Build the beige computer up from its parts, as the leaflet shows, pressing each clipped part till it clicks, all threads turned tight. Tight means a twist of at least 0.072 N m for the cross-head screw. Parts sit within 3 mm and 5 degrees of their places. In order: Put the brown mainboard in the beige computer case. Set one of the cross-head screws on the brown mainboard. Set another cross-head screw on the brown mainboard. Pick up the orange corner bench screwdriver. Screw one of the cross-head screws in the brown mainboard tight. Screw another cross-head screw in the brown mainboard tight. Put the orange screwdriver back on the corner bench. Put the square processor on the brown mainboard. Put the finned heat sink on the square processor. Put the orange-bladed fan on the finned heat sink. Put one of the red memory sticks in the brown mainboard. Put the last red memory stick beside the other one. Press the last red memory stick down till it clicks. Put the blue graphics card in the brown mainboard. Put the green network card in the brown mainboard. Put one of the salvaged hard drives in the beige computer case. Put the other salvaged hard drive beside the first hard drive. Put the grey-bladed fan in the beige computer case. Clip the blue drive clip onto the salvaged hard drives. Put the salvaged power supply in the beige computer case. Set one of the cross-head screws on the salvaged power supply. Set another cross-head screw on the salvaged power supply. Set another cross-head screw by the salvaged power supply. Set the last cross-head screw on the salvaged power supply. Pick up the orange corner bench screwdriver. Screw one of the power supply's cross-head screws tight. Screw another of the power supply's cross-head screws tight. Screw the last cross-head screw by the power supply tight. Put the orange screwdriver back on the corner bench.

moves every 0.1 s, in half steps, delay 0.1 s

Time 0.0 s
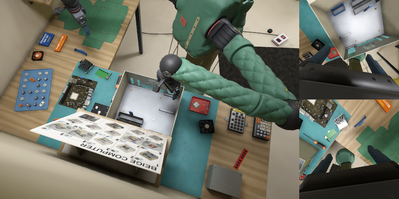C569 R406711442500600500442500582110e421674566 L521711344500600500442500582110e638676303

R501498503 L502498501
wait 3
R503498502e495496489 Le489494498
Re494492491 Le491490496
L502498504
Re494494491 Le491490496
Re494490491 Le491486496
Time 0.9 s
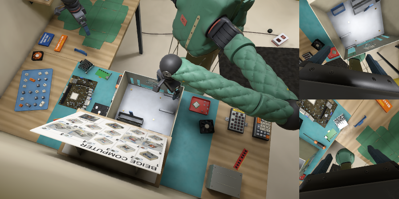C569 R406711442500600500442500582110e421672566 L521711345500600500442500582110e638675302

Re494486491 Le491482496
Re491488492 Le492484494
Re491488492 Le492484494
Re491484492 Le491480496
Re494484491 Le491480496
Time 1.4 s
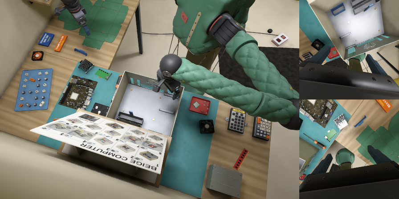C569 R406711442500600500442500582110e420669567 L521711344500600500442500582110e638671302

R502498501e492480490 Le489478495
Re491480492 L501498503e490478493
Re491478492 Le490474493
Re491480492 Le490474493
Re492478490 Le492474494
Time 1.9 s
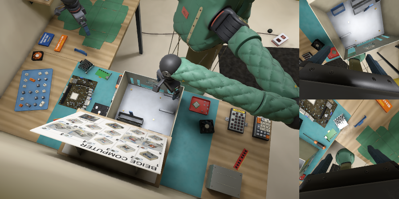C569 R406711441500600500442500582110e419663567 L521711345500600500442500582110e639665301

Re492478490 Le489474495
Re492480490 Le489474495
Re492480490 Le489476495
Re492480490 Le489476495
Re492480490 Le489476495
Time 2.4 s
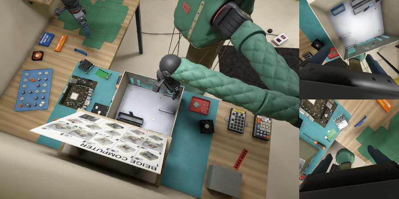C569 R406711441500600500442500582110e418657568 L521711345500600500442500582110e639659300

Re492482490 Le487476494
Re491480489 Le487476494
Re491478489 Le487472494
Re492476487 Le487470494
Re492476487 Le486470495
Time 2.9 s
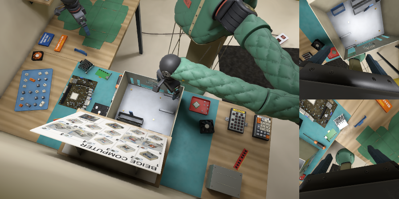C569 R406711441500600500442500582110e417651568 L521711345500600500442500582110e638652299

Re492476487 Le486472495
Re492478487 Le485474494
Re492478487 Le485472494
Re492478487 Le485472494
Re492478487 Le485472494
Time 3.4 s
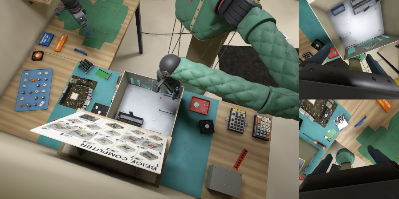C569 R406711441500600500442500582110e416644567 L521711344500600500442500582110e638645298

Re493478486 Le485472494
Re493478486 Le485472494
Re493480486 Le482474495
Re493480486 Le482474495
Re491480484 L502496501e482474495
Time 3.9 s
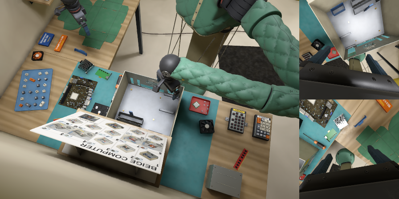C569 R406711441500600500442500582110e415637567 L521711345500600500442500582110e637638297

Re491478484 Le482472495
Re491476484 Le480470494
Re492476483 Le479470495
Re492478483 Le479472495
Re492480483 Le479472495
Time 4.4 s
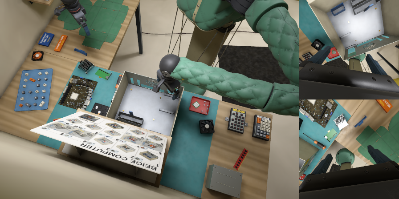C569 R406711441500600500442500582110e414631566 L521711345500600500442500582110e635631296

R501496503e492480483 Le479472495
Re492480483 Le479474495
Re492480483 Le479474495
Re493480481 Le479474495
Re493484481 L502496504e479478495
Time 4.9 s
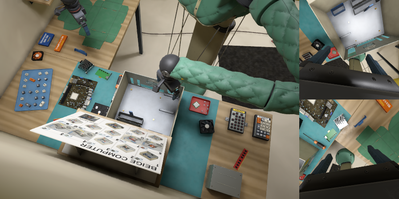C569 R406711441500600500442500582110e413624564 L520711344500600500442500582110e633623296

R503496502e492488483 Le481482497
Re494490484 Le481484497
Re494492484 L502496501e482488498
Re494492484 Le482488498
Re494494484 Le482490498
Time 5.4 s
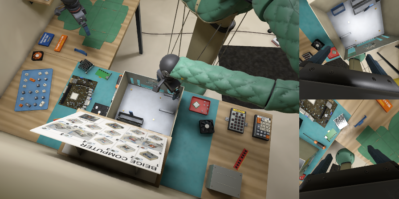C569 R406711441500600500442500582110e413620563 L521711344500600500442500582110e631619295

Re496496485 Le481490497
R501496503
hold
hold
hold
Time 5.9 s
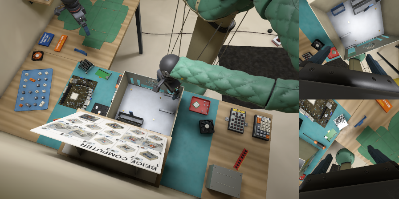C569 R406711442500600500442500582110e413619563 L521711344500600500442500582110e631617295

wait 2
B502500505
B507500516
B514501531
B520502544
B525502555
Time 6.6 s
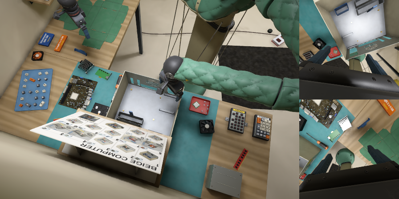C569 R406711432500600500438500579110e407619552 L525710340500600500438500579110e637617295

B527503560
B527503559
B524502554
B520502545
B513502530
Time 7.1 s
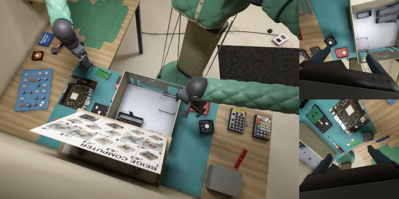C569 R412712385500600501424500565110e388618505 L546711319500600501424500565110e666617299

B506501514
hold
hold
hold
hold
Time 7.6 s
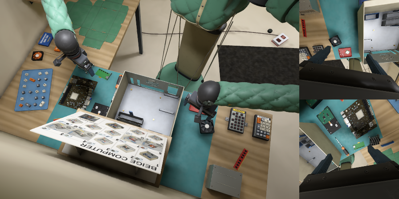C569 R416711374500600500420500560110e385618492 L554710316500600500420500560110e674617301

hold
hold
hold
hold
hold
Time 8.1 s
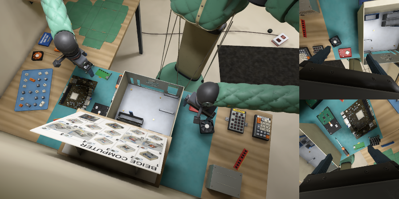C569 R415711373500600500420500560110e385619492 L553711315500600500420500560110e673617301

hold
R501498503
R504500501499502497500
R513500499497504493500
R523498499495508489500
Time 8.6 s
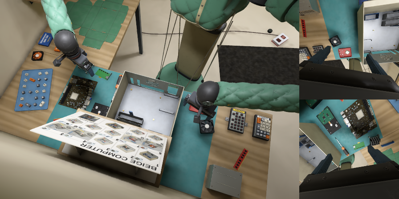C569 R416711374501600500421500561110e385619492 L553710315500600500420500561110e673617301

R531496497493512486500e500506493
R539496495492516480500e500506493
R546494493490520476500e499512497
R553492490489524471500e499518502
R559486487489528466500e497524508
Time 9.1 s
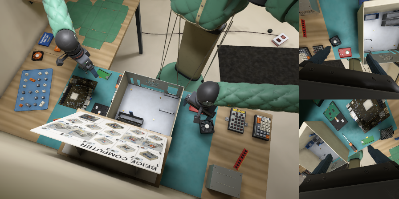C569 R424711372515599493430516570110e385620494 L554710315500600500420500561110e673617301

R564480483488532461500e498524511
R567474480489538456500e499524509
R563466478491542453500e499526512
R563454475492544448500e499526516
R557448473494548445500e500526514
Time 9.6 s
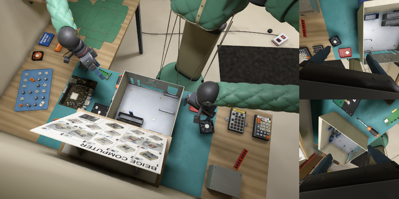C569 R441706367544586474466542584110e385625499 L553710315500600500420500561110e673617301

R549436470495554439500e500528522
R539430468499558434500e500530524
R524428468500558432500e500528522
R508426467504562430500e502532526
R491424467507564425500e503534528
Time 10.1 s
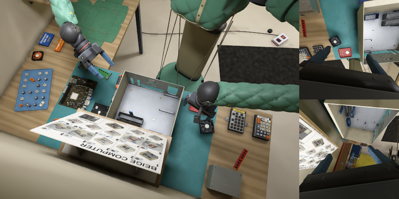C569 R452690358563555446532545583110e385630507 L553710315500600500420500561110e673617301

R474426470509566422500e503530531
R456436475513568420500
R442446482516568419500
R431460492519566419500
R420476501519566419500
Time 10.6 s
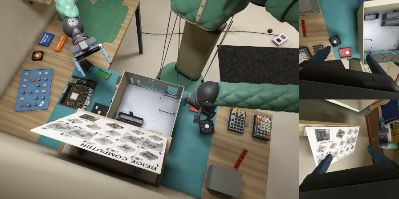C569 R444674351547523415588491546110e386635518 L553710315500600500420500561110e673617301

R414494512521566420500
R413510525523566419500e508522534
R415524537525566420500e509524533
R420542550527568421500e509522533
R431552559528566427500e507510529
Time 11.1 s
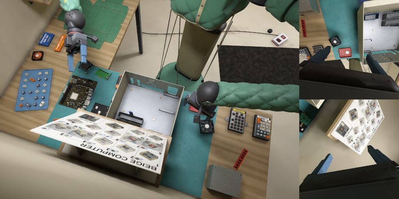C569 R421674355506522403565426487110e389640530 L553710315500600500420500561110e673617301

R441562573529564428500e509506530
R455566581532562432500e508508527
R468572590532562435500e508510527
R484570595533558440500e508506524
R494566602534556446500e508502524
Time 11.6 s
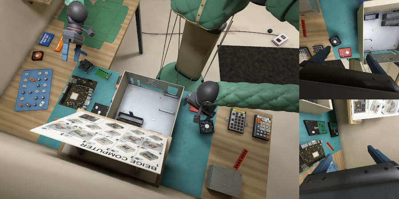C569 R407690373477554419490416447110e392642540 L553710316500600500420500561110e673617301

R508560602534552450500e507502522
R518552602535550456500e506506516
R527546603535546459500
R532536599535542463500
R533530595534538468500
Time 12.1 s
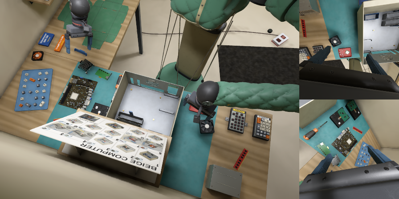C569 R409706400477585452432451445110e395642549 L553710316500600500420500561110e673617301

R535522587531534472500
R535514580528530476500
R534508571526524479500
R533504566525522481500
R528500555522518486500
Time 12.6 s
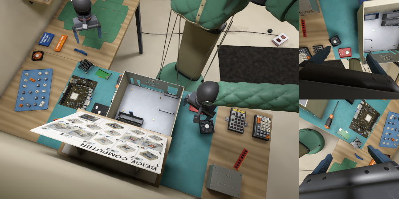C569 R417712423490598482409484461110e398640555 L553710316500600500420500561110e673617301

R525498546519514489500
R520496535516510491500
R518496527512508493500
R512496518508506496500
R506498509
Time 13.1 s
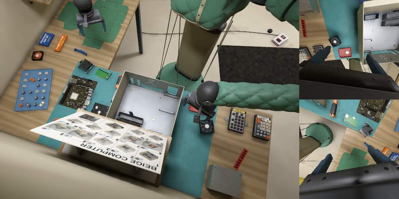C569 R423713434499600499404499472110e399639558 L553710316500600500420500561110e673617301

hold
hold
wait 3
R504494501
hold
hold
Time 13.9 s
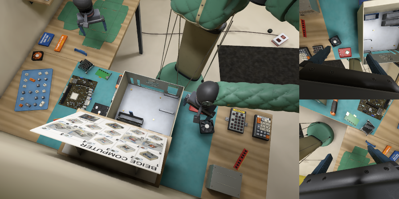C569 R423712435500600500404500473110e399639558 L553710316500600500420500561110e673617301

R499502494500500500460
R477520463500508500460e480528455
R453542427500518500460
R439554408500522500462
R439554405500522500500
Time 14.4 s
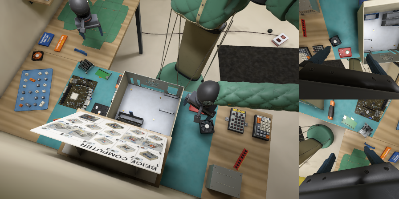C569 R418717427500600500402500479078e396644550 L554710316500600500420500560110e673617301

R439552408499522502500
R440552406499524502500
R441550409499524502500e481540400
R441550409499522502500
R437550407499522502500
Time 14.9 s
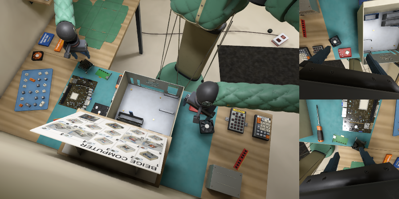C569 R402732402501600501400501499062e390655527 L553710315500600500420500561110e673617301

R437554404499522502500
R437554407499522502500
R437554407499522502500e502536393
R443546416498520503500
R450538428498518503500
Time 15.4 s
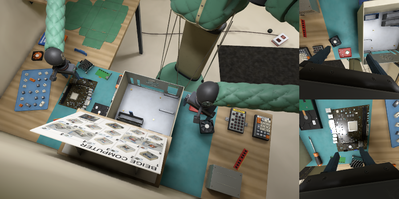C569 R385747378501600501402501519062e389665502 L553711315500600500420500561110e673617301

R466528450499514502500
R481512475499508502500
R492502490
hold
hold
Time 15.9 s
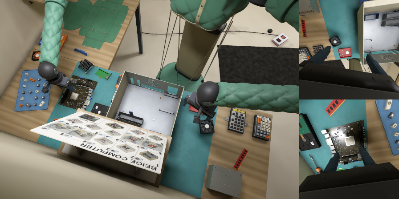C569 R377754366501600500404501529062e390670489 L553710315500600500420500561110e674617301

hold
hold
hold
R499496502
hold
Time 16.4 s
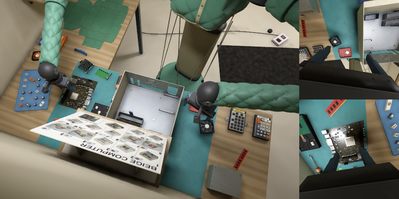C569 R377754365500600500404500529062e390670489 L553710315500600500420500561110e673617301

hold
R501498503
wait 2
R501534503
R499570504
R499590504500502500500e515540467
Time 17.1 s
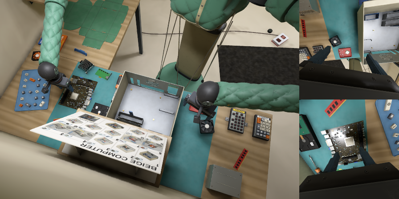C569 R376756365500600500404500529062e391671489 L553710315500600500420500561110e673617301

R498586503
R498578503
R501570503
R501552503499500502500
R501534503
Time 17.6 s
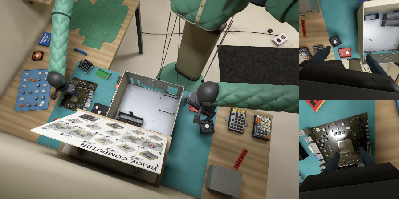C569 R376779366501600500405500530062e394680484 L553711315500600500420500561110e673617301

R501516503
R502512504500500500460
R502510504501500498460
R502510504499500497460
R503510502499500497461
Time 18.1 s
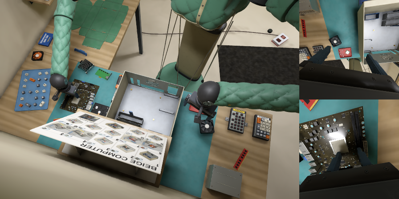C569 R375782366499600500405499530039e395682483 L554710315500600500420500561110e673617301

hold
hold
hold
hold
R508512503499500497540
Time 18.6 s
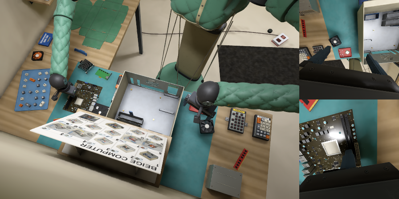C569 R375782366499600500405499530000e395682483 L554710315500600500420500561110e673617301

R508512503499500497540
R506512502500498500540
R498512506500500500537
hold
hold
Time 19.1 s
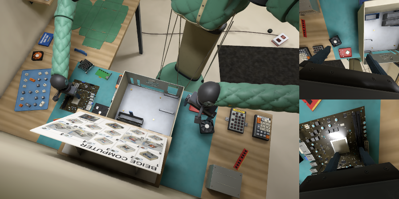C569 R376782365499600500405499530061e395682483 L554711315500600500420500560110e673617301

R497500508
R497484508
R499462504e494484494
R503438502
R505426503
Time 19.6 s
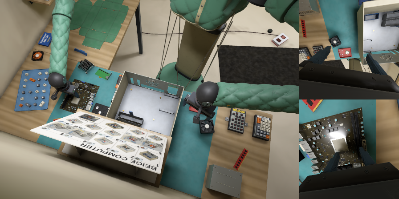C569 R375778366499600500405500530062e394680485 L553711315500600500420500561110e673617301

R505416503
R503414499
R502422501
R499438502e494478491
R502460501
